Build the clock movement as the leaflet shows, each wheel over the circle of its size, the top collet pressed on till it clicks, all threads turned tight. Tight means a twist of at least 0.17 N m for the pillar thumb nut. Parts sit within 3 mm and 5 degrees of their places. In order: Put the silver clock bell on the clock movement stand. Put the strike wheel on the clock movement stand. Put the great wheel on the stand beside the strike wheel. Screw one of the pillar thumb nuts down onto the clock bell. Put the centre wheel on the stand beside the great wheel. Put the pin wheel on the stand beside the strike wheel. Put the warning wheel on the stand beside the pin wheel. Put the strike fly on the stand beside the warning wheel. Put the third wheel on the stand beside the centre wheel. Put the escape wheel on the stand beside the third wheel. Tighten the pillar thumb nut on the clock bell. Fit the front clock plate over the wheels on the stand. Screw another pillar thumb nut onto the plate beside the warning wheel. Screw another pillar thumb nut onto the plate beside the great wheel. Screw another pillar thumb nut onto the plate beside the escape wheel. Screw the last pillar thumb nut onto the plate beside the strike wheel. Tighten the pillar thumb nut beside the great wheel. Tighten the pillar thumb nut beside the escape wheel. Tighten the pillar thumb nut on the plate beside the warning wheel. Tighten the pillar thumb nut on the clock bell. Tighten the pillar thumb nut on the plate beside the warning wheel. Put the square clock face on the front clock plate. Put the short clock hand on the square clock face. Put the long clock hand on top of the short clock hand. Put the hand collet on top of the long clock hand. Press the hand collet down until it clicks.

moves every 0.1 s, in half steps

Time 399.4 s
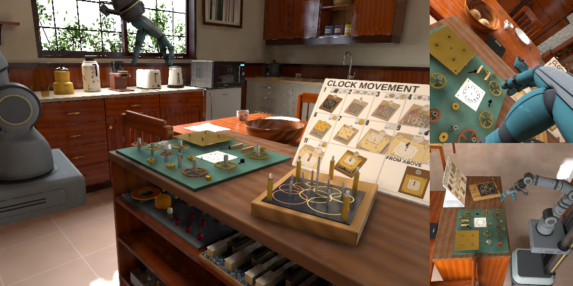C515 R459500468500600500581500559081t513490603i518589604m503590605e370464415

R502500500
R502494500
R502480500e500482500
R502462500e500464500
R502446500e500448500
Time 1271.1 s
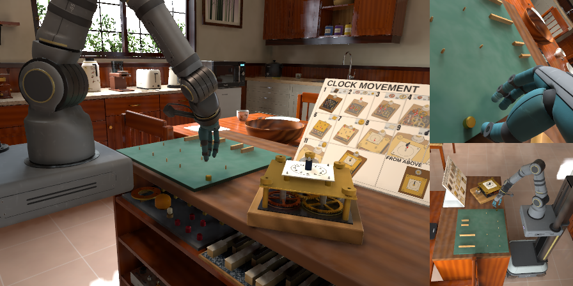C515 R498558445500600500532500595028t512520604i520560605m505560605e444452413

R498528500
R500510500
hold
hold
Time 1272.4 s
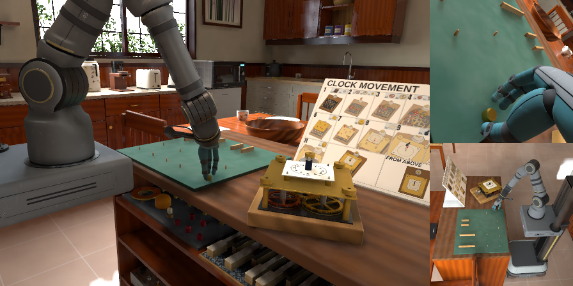C515 R497571445500600499531501595028t512520604i520560605m505560605e453457411

R502510500
R500504500
hold
hold
hold
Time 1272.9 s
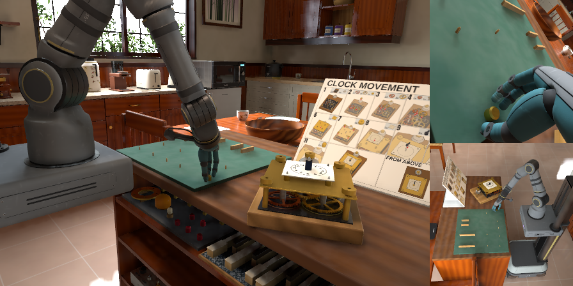C515 R497572445500600499531501595028t512520604i520560605m505560605e454457411

Rt500504500i500495500m500495500
hold
Rt500504500i500495500
Rt500504500i500495500m500495500
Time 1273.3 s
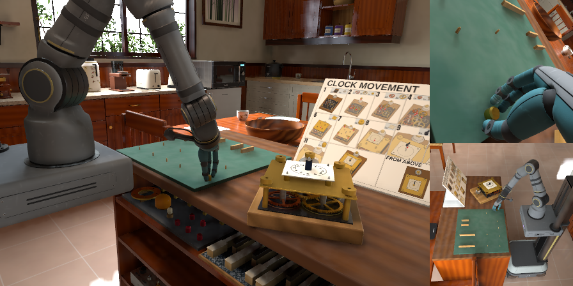C515 R497572445500600499531501595019t512523604i520555605m505555605e454457411

Ri500495500m500495500
Rt500503500i500495500m500495500
Rt500503500i500495500m500495500
Rt500503500i500495500m500495500
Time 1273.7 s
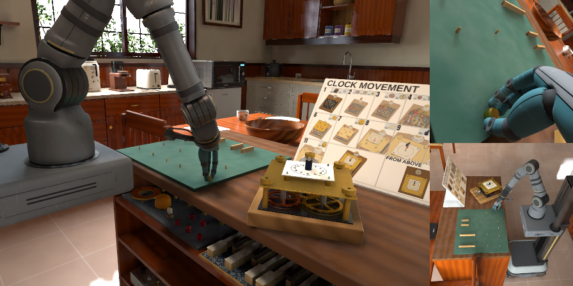C515 R497572445500600499531501595012t512526604i521550606m505550605e454457411

Rt500499500m500499500
Rt501504499i499498499m500499499
Rt501510497i498497498m500497498
Rt502514496i498496498m500495497
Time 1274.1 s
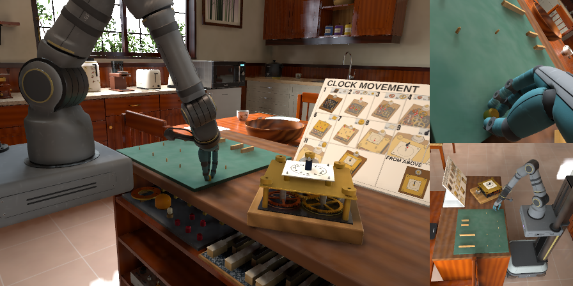C515 R497572445500600499531501595010t513526604i520548605m505549605e454457411

Rt501510497i499496498m500496498
Rt501510497i499494498
Rm500495498
hold
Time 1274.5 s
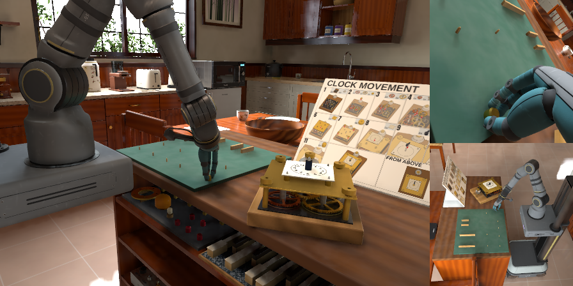C515 R497572445500600499531501595009t513527604i520548605m506549605e454457411

hold
R502478500t501511497
R506454497502502500500
R526426483502516498500
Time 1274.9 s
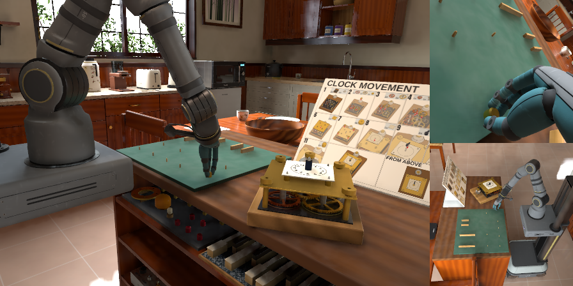C515 R498568445500600500532500595009t513527604i520549605m506549605e452456412

R552408463502534498500
R583404441500556500500
R605408424500572500500
R619412415502580500500
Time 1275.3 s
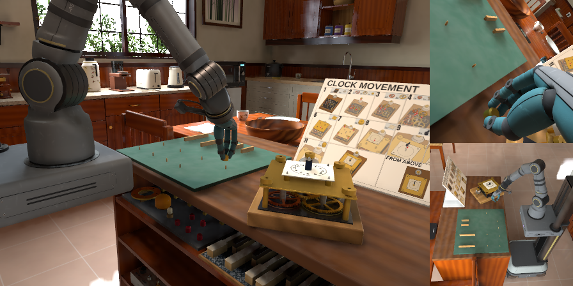C515 R510554436500600500558500581009t513527604i520549605m506549605e444451413

R623416410502584498500
R625416410502584498500
R626416408501586496500
R625416410501586496500
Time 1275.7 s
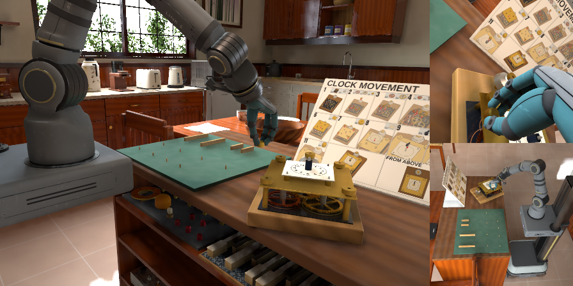C515 R530541421501600501588499547009t513527604i520549605m506549605e443451413

R623422412501584496500
R616456419501578496500
R603496429500568498500
R571534451498548498500
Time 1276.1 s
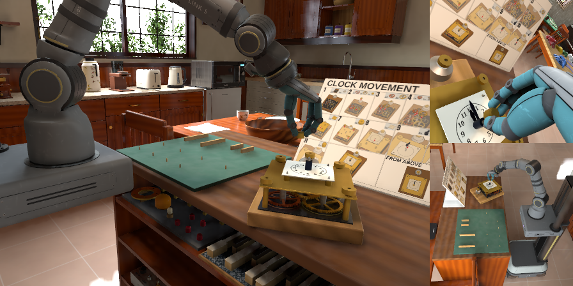C515 R547534408502600501600498508009t513527604i520549605m506549605e449454416

R538552473
R514544490
hold
hold
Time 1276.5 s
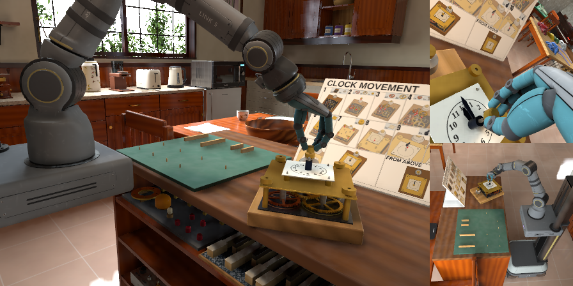C515 R551540406503600500600497500009t513527604i520549605m506549605e455458417

R500504500
hold
hold
R500502500
R500506500
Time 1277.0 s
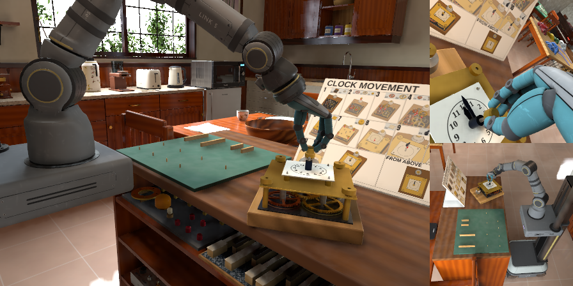C515 R551541406503600500600497500009t513527604i520549605m506549605e455458417

R498510500502500500500
R498514502502500502500
R498516502
R500516502
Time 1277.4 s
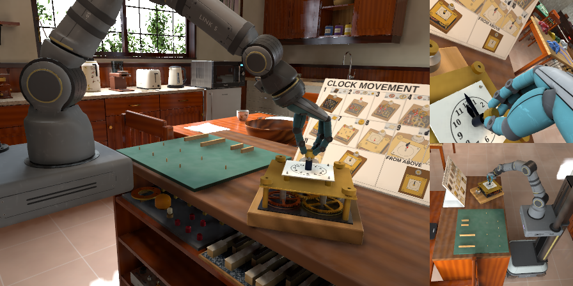C515 R550543406503600501600497500009t513527604i520549605m506549605e456458417

R500516500
hold
hold
hold
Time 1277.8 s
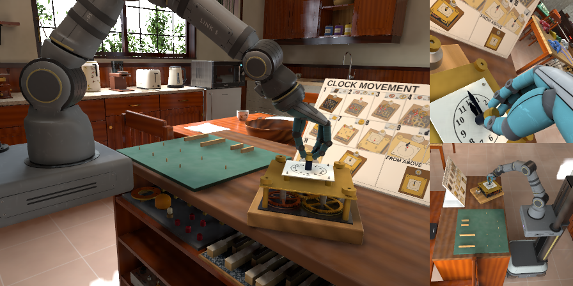C515 R550545406502600500600498500009t513527604i520549605m506549605e457459416

Rt500510497i499495499m499495498
Rt500505499i500498499m500498499
Rt500499500i500500499m500501500
Ri500501500
Rt500498500i500502500m500502500
Rt500498500i500502500m500502500
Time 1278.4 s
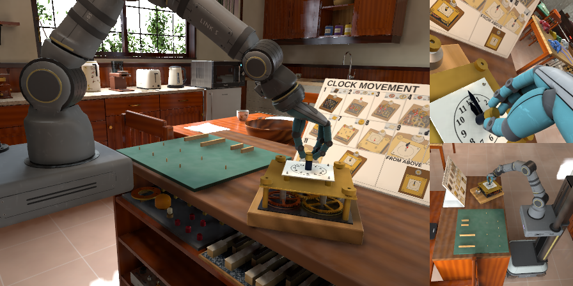C515 R550545406502600500600498500012t512526604i520550605m506550605e457459416

Rt500496500i500504500m500504500
Rt500495500i500507500m500507500
Rt500497500
Rm500504500
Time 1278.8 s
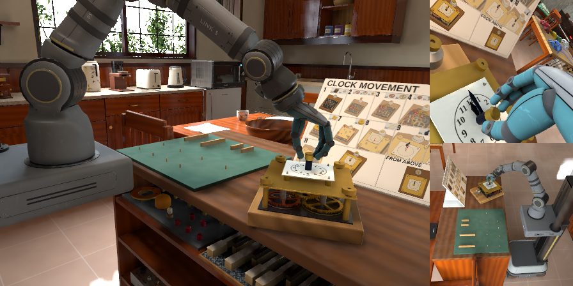C515 R550545406502600501600498500023t512521604i520556605m506557605e457459416

hold
R500492500
R500480500
R500468500
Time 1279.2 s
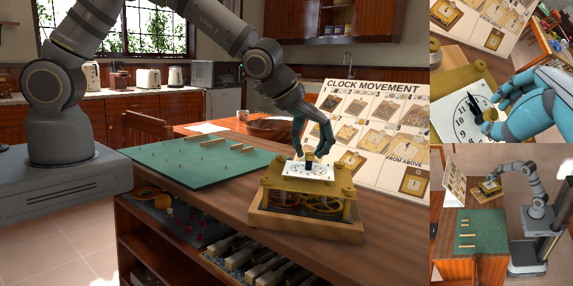C515 R550543406502600501600498500024t512521604i520558605m506558605e456459416

R500462500
R500470500
R502480502
hold
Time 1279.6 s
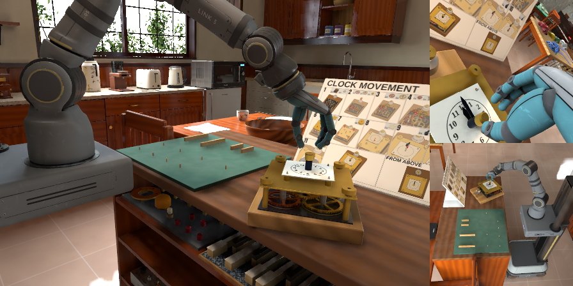C515 R550539406502600501600498500024t512521604i520558605m506558605e455457417

hold
R500500500
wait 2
Rt500495501i499506501m499495497
Rt500485502i497517502m499485486
Rt500475500i494526500m499478469
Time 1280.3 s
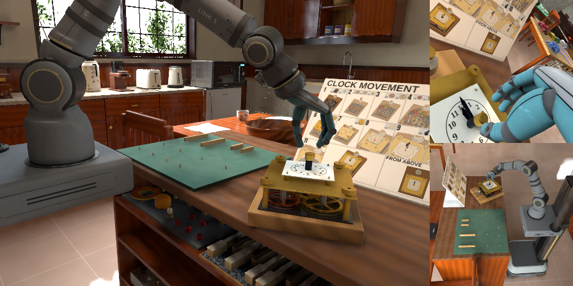C515 R550539406502600501600498500029t512517605i520564607m505552601e454457417

Rt501473498i495525497m500483466
Ri495516496m500493474
Rm501500486
Rt500496499m501501493
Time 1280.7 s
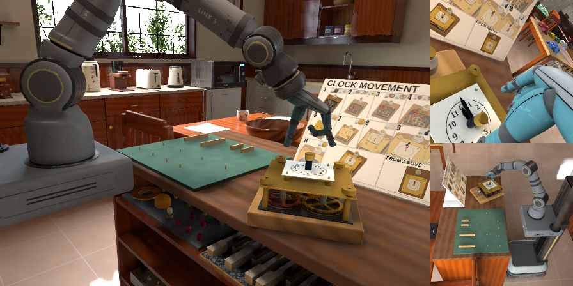C515 R550539406502600501600498500057t513491604i514585605m505536566e454457417

hold
Rt500504501i500499500m500500498
Ri500495499
hold
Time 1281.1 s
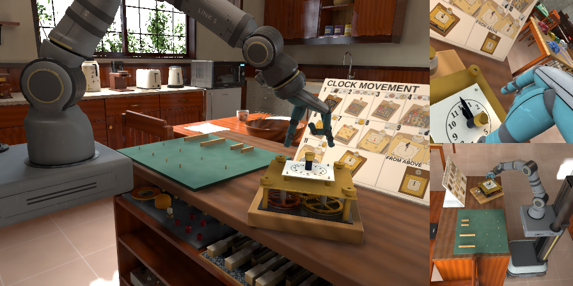C515 R550539406502600501600498500053t513493604i513581606m505537562e454457417

Rt500506499
Rt500506498i500496494
Rt500505497i500496494
Rt500505494i500496494
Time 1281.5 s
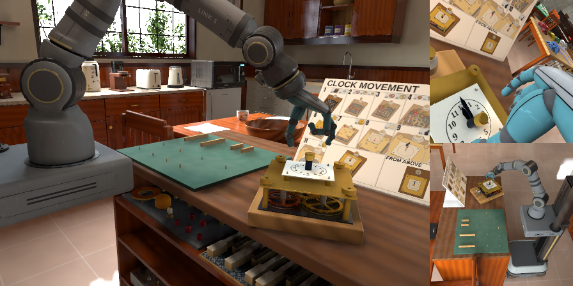C515 R550539406502600501600498500044t513500602i513575600m505537562e454457417

Rt499504494i499497494
Rt499504493i499496494
Rt500505493i500496494
Rt500505494i500495496
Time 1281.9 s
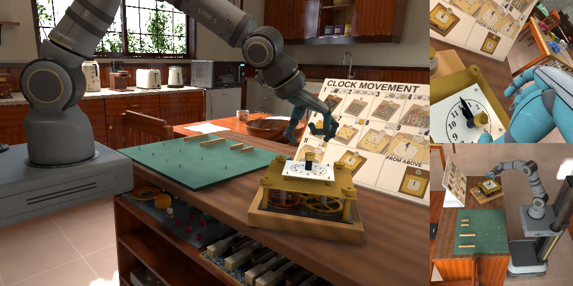C515 R550539406502600501600498500035t513506594i513571593m505537562e454457417

Rt500505496i500495498
Rt500505497i500495499
Rt501505499i501495500
Ri501495500
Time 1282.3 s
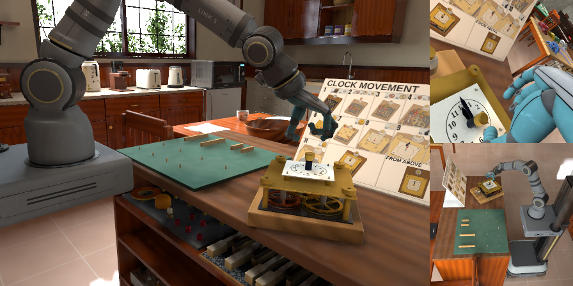C515 R550539406502600501600498500027t513511591i513565591m505537562e454457417

Rt501505500i501495500
Ri500495500
Ri500495500
Rt500502499i500495500
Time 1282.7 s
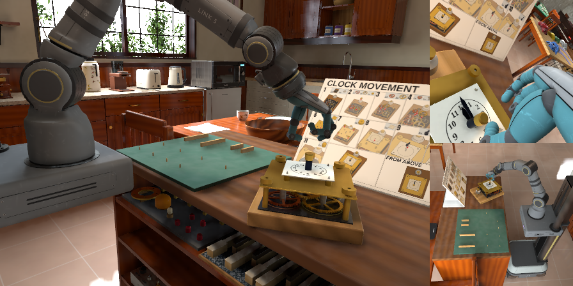C515 R550539406502600501600498500019t514516591i514559591m505537562e454457417

Rt500502500i501495500
Rt500503500i501495500
Rt500504500i500495500
Rt500505500i500495500
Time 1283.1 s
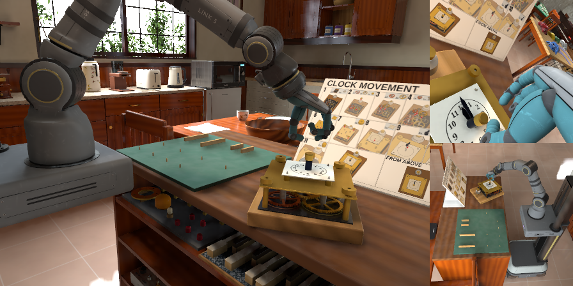C515 R550539406502600501600498500013t514520591i515553592m505536562e454457417

Ri501495500
Rt501504500i501495500
Rt501504500i501495500
Rt500504500i500495500
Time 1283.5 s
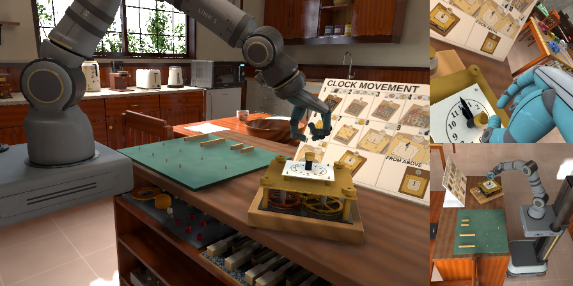C515 R550539406502600501600498500006t514524591i516548592m505536562e454457417

Rt500504500i500495500
Rt500504500i500495500
Rt500504500
Rt500504500
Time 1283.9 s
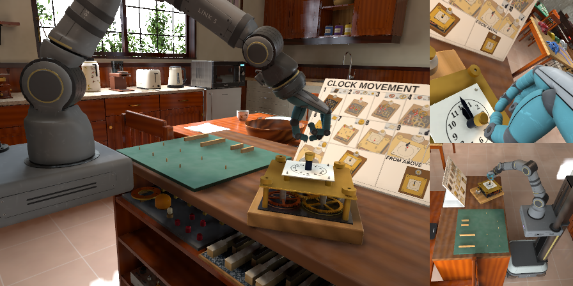C515 R550539406502600501600498500000t515529591i516543592m505536562e454457417

Rt500505499
Rt500505499
R502506500t500505500
R502516500500500502500t500505500
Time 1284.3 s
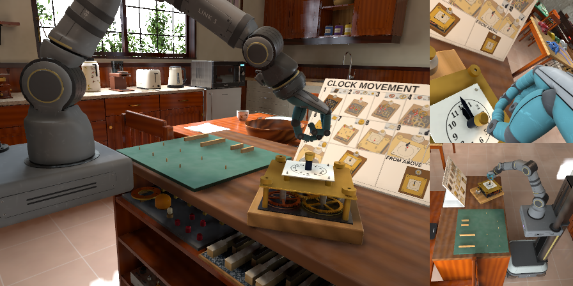C515 R550539406502600501600498500000t514533591i516543592m505536562e455457417

R502524498499500504500t500500499i500499499
R502528498t501502498i501497498m500500499
R500528498m500500497
R500524498500500502500
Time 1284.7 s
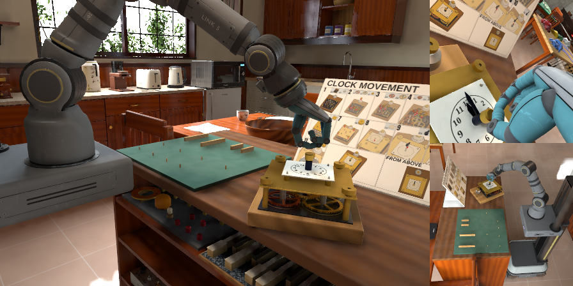C515 R550543406501600500600499500000t515533590i516542592m505537560e457459417

R500516500m500500497
Rm500500498
Rm500500498
hold
Rt500502499
hold
R500502500
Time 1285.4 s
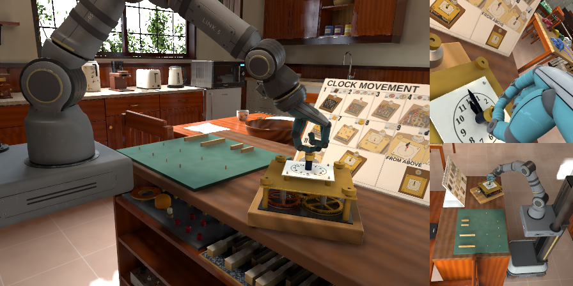C515 R550545406500600500600500500000t515533590i517542592m505537557e458459417

R500508500
R500514500
R500518500
R500520500t500503499
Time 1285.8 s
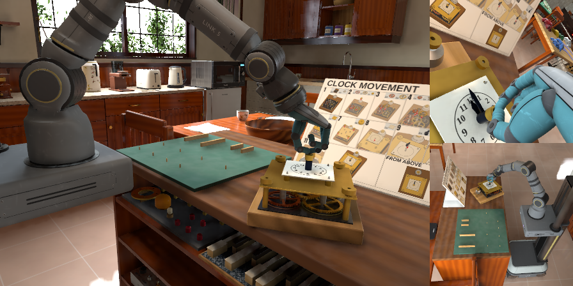C515 R550546406501600500600499500000t514533590i517542591m505537557e458460416

Rt501506497i501495497
R500516500t501508496i501493496m500500498
hold
Rt501507498i499494498m500500497
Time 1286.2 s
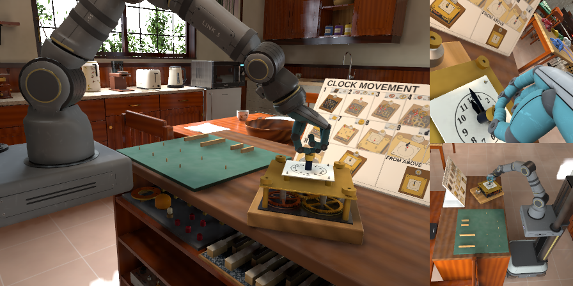C515 R550546406501600500600499500000t514534589i517541590m505537556e458460416

hold
Rm500501498
hold
Ri501494497m500501499
R500518500
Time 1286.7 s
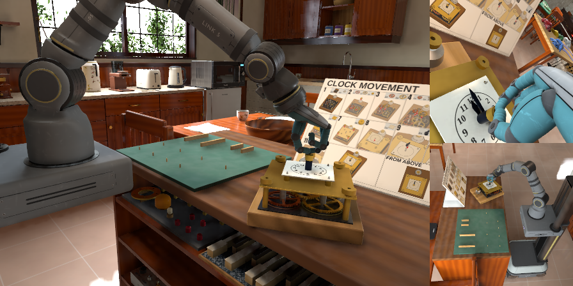C515 R550546406501600501600499500000t513534589i517541590m505538554e458460416

R500520500
R500522498m500500499
R500524498
hold
hold
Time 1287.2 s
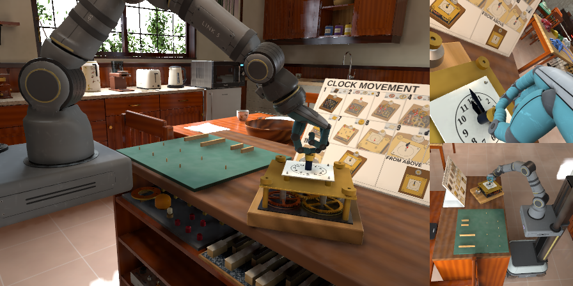C515 R550546406501600500600499500000t513534589i516541590m505538552e458460416

hold
R498526500
R498528498
R498532498
R500534498
